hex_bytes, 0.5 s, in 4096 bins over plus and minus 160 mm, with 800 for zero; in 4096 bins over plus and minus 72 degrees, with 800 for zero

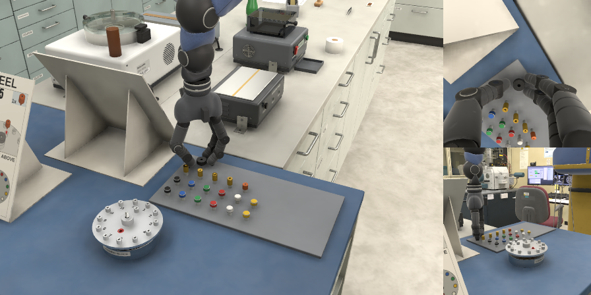R -54 629 921, 0 100 -1, 91 0 42, 26, tips 0 -25 177, 15 23 178, -15 24 178. Base. Camera 659, 0 55 84, 100 0 0

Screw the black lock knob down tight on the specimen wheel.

800800800800800800EA48008287FC8007A78028007DD801800800800
